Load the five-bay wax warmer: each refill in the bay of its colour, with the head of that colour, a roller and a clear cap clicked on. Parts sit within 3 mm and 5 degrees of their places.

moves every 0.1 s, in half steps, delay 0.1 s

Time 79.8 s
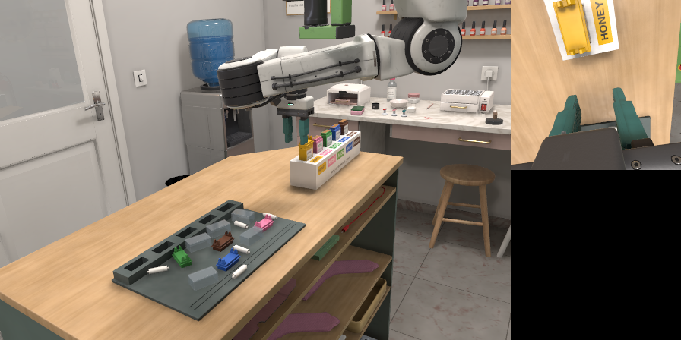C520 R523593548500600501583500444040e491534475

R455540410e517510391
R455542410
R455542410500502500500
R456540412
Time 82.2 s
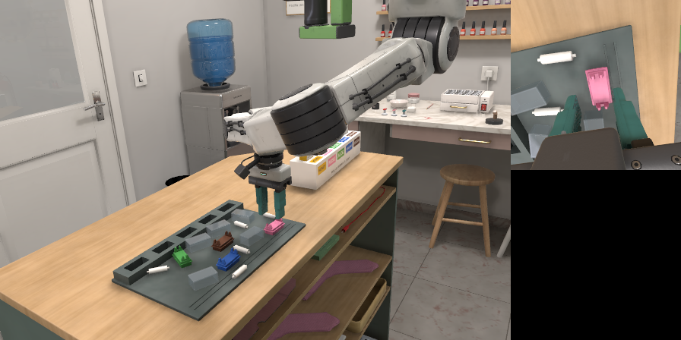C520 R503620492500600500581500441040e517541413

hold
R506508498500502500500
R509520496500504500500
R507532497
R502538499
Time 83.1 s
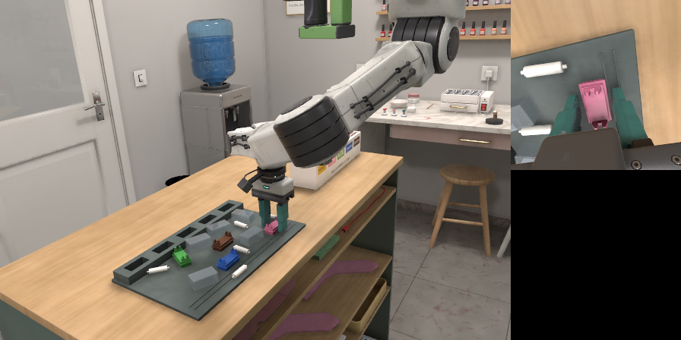C520 R504629492500600500580500439040e518546414

hold
R500498500500500500460
hold
hold
hold
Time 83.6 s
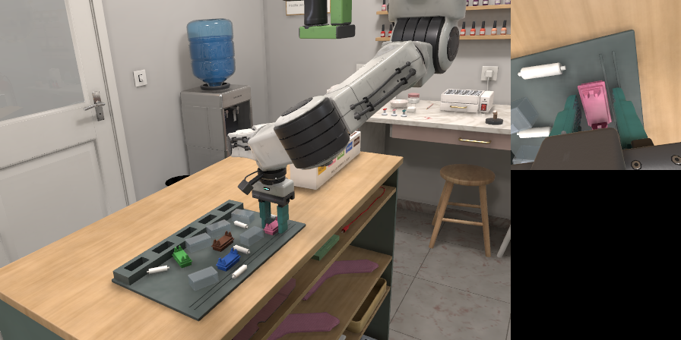C520 R504630492500600500580500439035e518546414

hold
hold
hold
hold
R501484502
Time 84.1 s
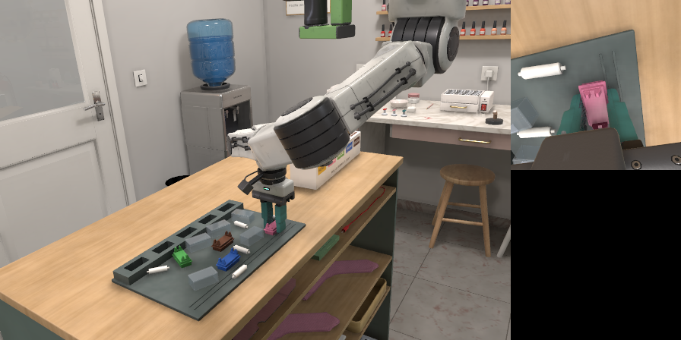C520 R504630492500600500580500439028e518546414

R502466506
R509442524
R519428544
R528428564500498500500
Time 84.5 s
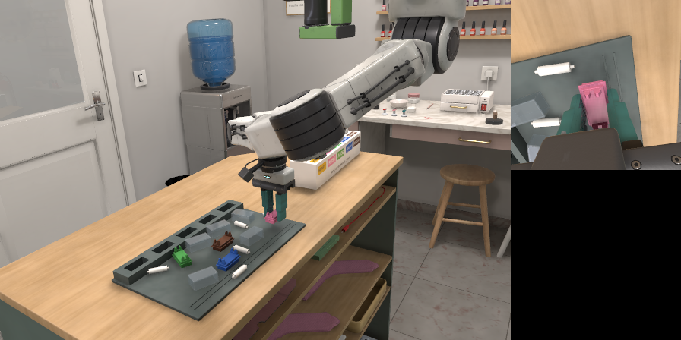C520 R506619497500600500580500439028e514542416

R535436576
R539444586
R538450588500498500500e443492592
R539454592e445492604
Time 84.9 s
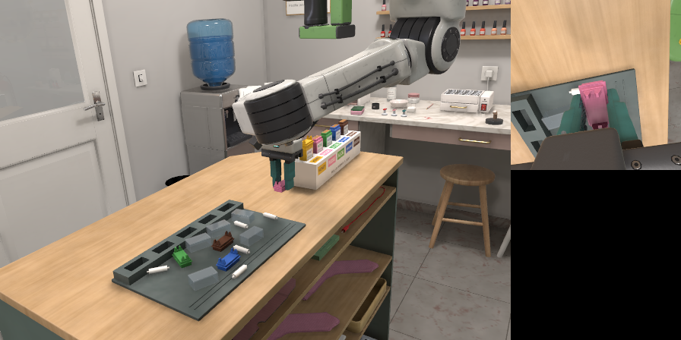C520 R512607512500600500580500440028e506540427

R539458592500498500500e452496606
R541460591e460496609
R541460591500498500500e466490613
R540460594500496500500e473488615
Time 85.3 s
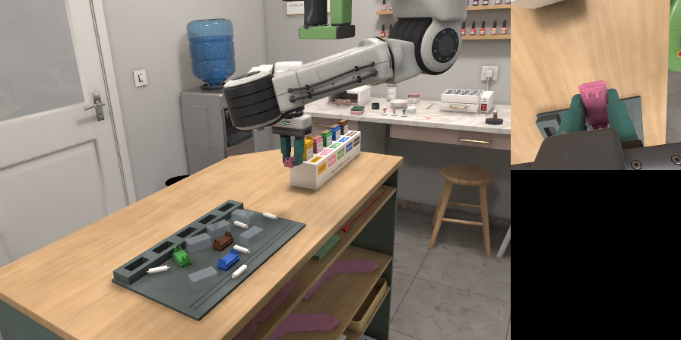C520 R521598531500600500581500441028e496539450

R539460592e482484616
R539462592e489482613
R542464593502498499500e497482610
R542466595
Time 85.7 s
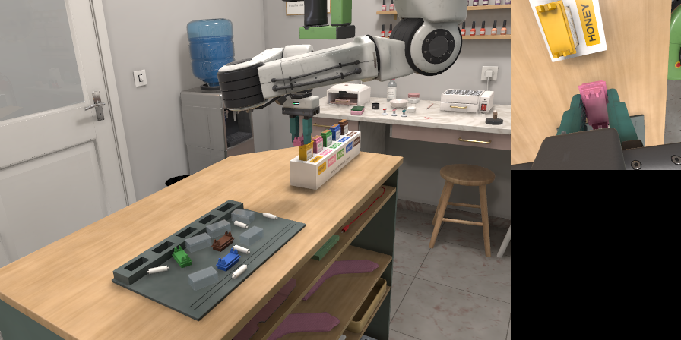C520 R529590551500600499582500443028e491535475

R542470595500498500500
R542478595500498500500
R542488595
R538512590502498499500
